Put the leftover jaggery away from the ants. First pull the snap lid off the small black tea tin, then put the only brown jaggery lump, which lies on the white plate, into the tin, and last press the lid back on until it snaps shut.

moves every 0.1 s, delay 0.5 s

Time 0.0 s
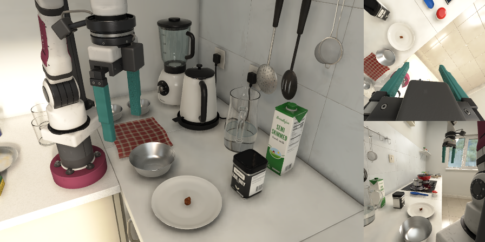C531 R472565356500600500466500406080

hold
R502502501501499500500
R504504503501497499500
R508508507503494498500
R513512511505491497500
R517516514507488495500
R519519515508486492500
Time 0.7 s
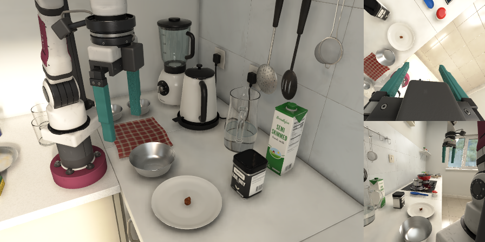C531 R472565356500600500466500406080

R520519516508485490500
R520519516508486489500
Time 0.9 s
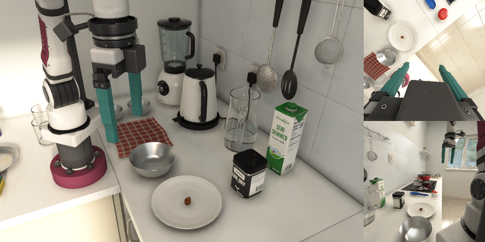C531 R474566357501600501469501405080

R519519515507487488500
R519518515507487487500
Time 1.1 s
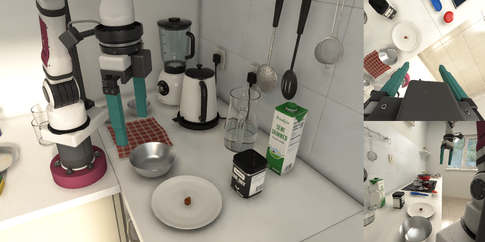C531 R477569360503600505476506403080

R519518515507489486500
R519518515507490485500
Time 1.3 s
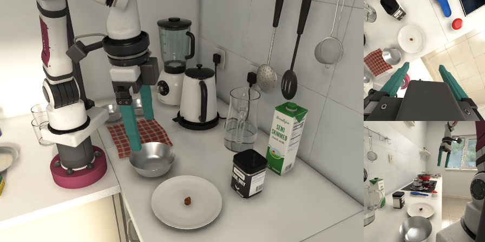C531 R481573363508599512487513402080

R519519515507491484500
R520519516506492483500
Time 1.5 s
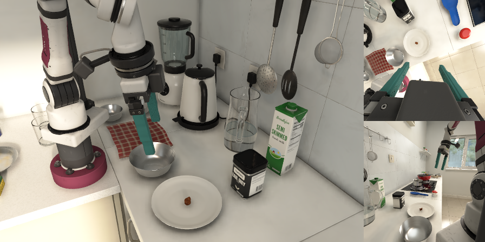C531 R485577366514597518498519402080

R521520517505493483500
R522521518505494482500
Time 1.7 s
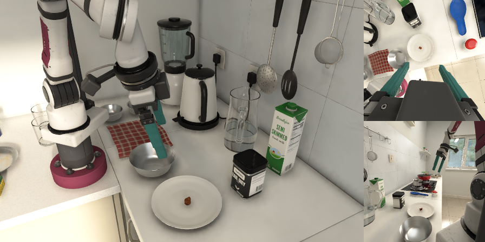C531 R489581369521595525509523403080

R525524519504495481500
R527527521502497480500
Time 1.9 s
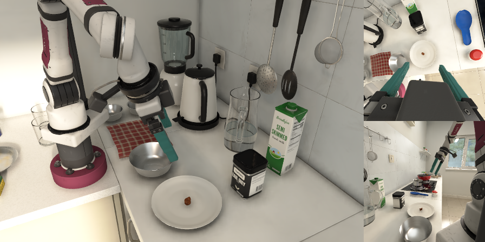C531 R493585372529590531519527405080

R530530524500498482500
R532533526497498483500
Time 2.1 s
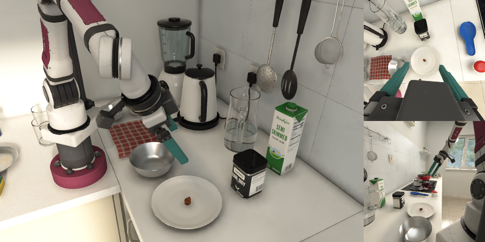C531 R497589376538585537527528408080

R533537525494498486500
R532538524492498490500
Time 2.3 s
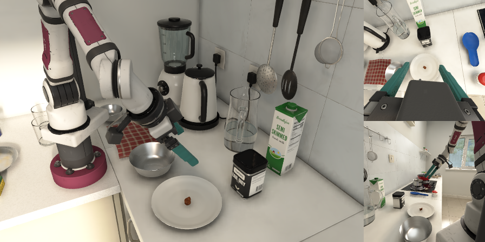C531 R502594380546578542535527410080

R529537522492498494500
R526534519493497496500
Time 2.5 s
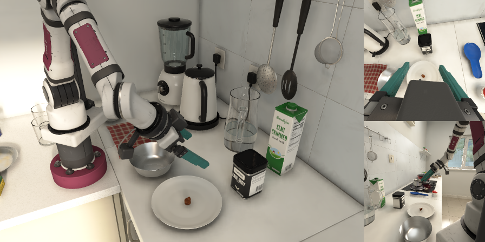C531 R508599384556571543540523411080

R520527513495497498500
R513518508496498499500
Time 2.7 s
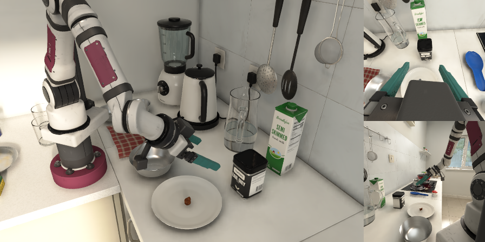C531 R515607390563565543544516412080

R507509504
R503503502
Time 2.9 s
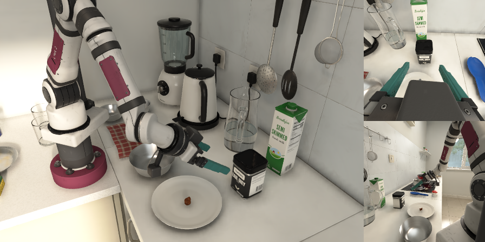C531 R522615394566564540546508412080

R501501501
hold
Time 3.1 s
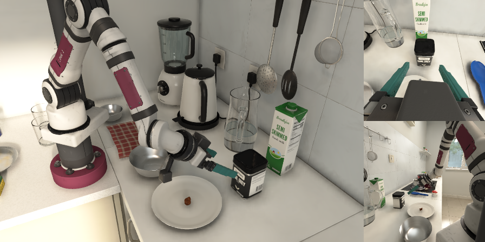C531 R527621398566564539549503413080

hold
R501500500
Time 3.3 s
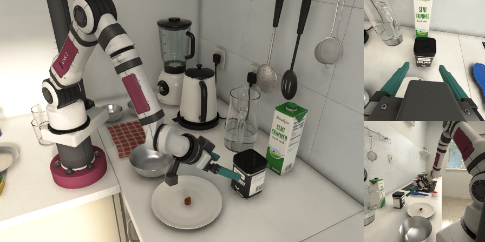C531 R529625399566565538550501413080

R503502502500500499500
R506506504
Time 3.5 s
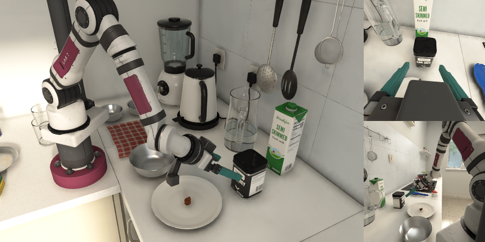C531 R529625399566565538550500413080

R511510507501500498500
R517514510502500497500
R520516512502500497500
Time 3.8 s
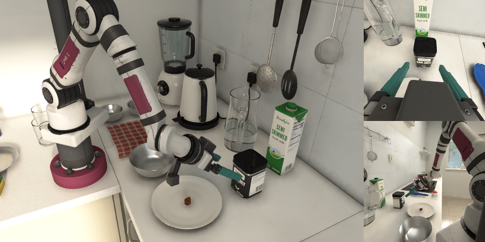C531 R530625400566565538550500413080

R521517512502500497500
R521516512501500497500
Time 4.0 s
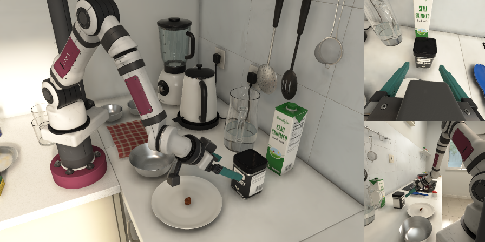C531 R530626400567564538550500413080

R519515512501500497500
R515511508
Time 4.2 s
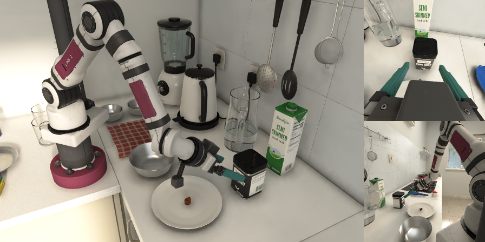C531 R533628402568563539550500413080

R510507505501500498500
R505503502
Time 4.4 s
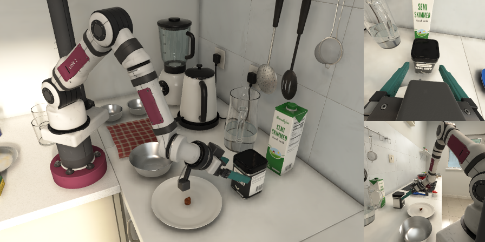C531 R537632404569561540550500413080

hold
hold
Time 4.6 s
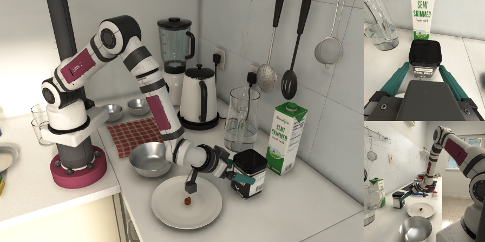C531 R542635407570559540550500413080

R499500501500500500485
hold
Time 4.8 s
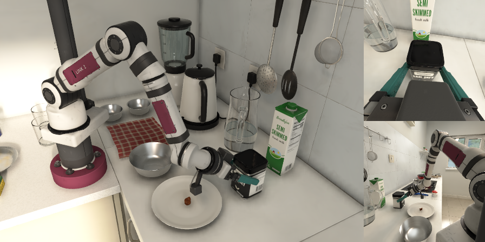C531 R545637408570558541550500413080

R500500500
hold
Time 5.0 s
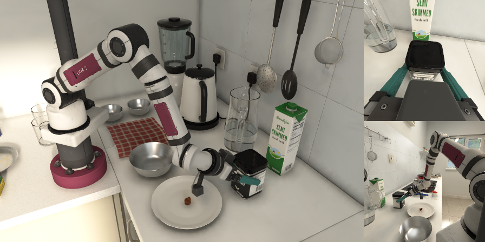C531 R546638409571557541550500414080

hold
hold
R500501500
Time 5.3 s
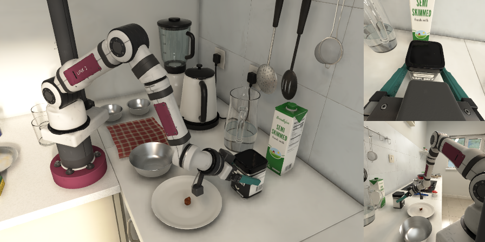C531 R545638409571557541550500413080

R500502500499500502500
R499503500497500504500
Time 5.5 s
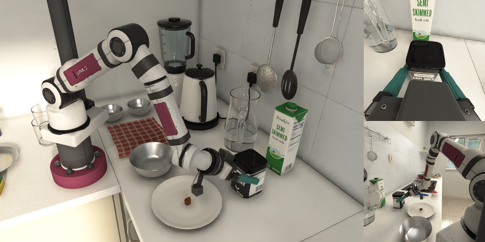C531 R545638409571557541550500414074

R498504499496500507500
R497505499495500509500
R496505498494501510500
R496505498495501509500
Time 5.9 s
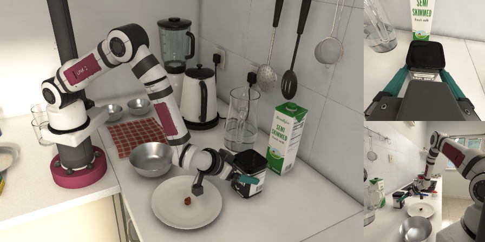C531 R545638409571557541550500414074

R497505498496500507500
hold
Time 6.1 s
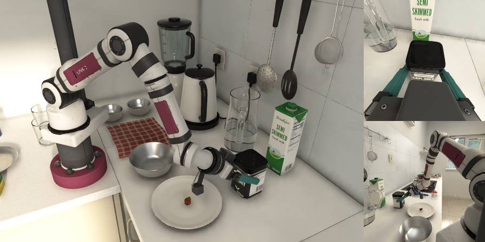C531 R545638409569560540550500414074

R498505499498500503500
R498505499498501503500
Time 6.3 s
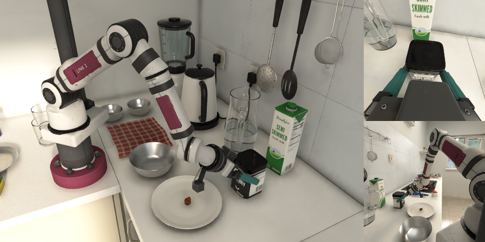C531 R545638409566564539550500414074

hold
hold
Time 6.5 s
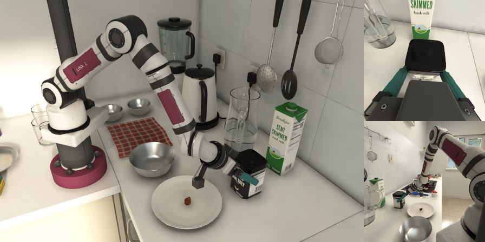C531 R545638408563569536550500413074

R498504500
R498503500499500502510
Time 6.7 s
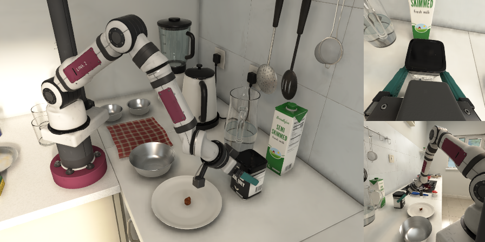C531 R545638408562570536550500414074

hold
hold
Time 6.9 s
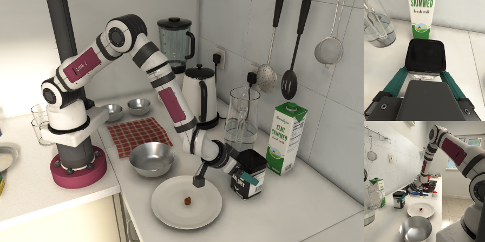C531 R545638408562570536550500413074

hold
hold
hold
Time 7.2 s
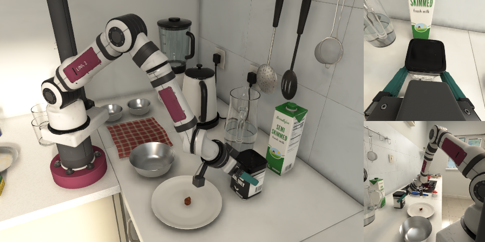C531 R544638408561571535550500413074

R497496498
R493490495
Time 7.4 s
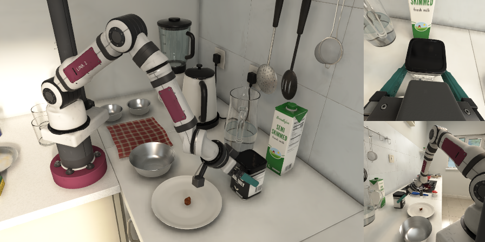C531 R544639408561571535550500413080

R486482491
R480475489
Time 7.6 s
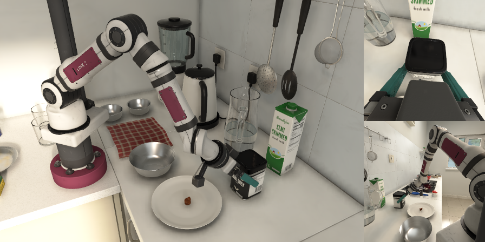C531 R544639408560572535550500413080

R480471489503498504500
R485470492506496508500
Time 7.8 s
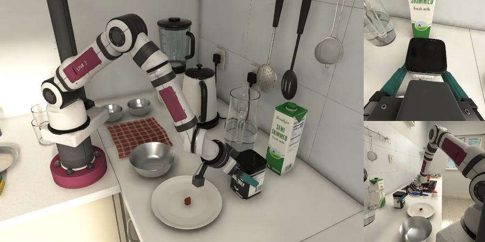C531 R544639408560572535550500413080

R493474496506494512500
R500479500502492516500
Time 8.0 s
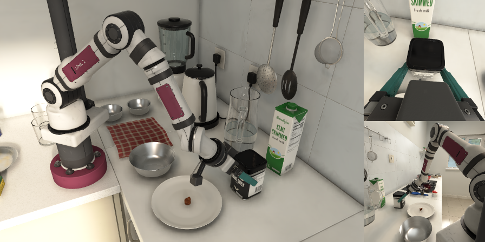C531 R542636407560572535550500413080

R505486503497491517500
R509492505494493517500
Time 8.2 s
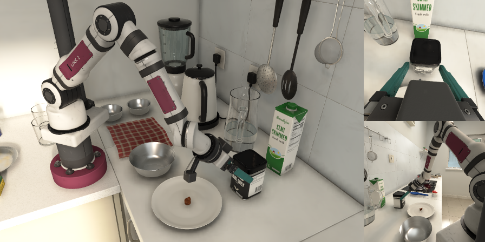C531 R537631404560572535550500413080

R510497506491495516500
R511500506489496515500
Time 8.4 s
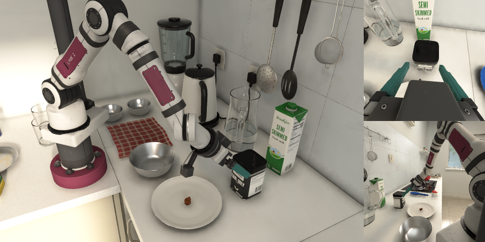C531 R535624403554574540552508415080

R511501506487498513500
R511501505485500512500
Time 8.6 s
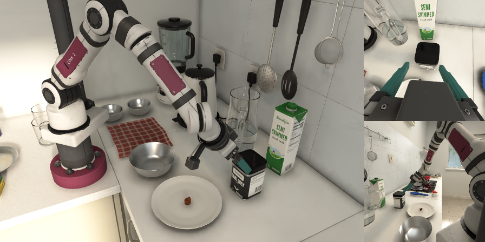C531 R535620403542579544556515419080

R510502506484502511500
R511503506484503510500
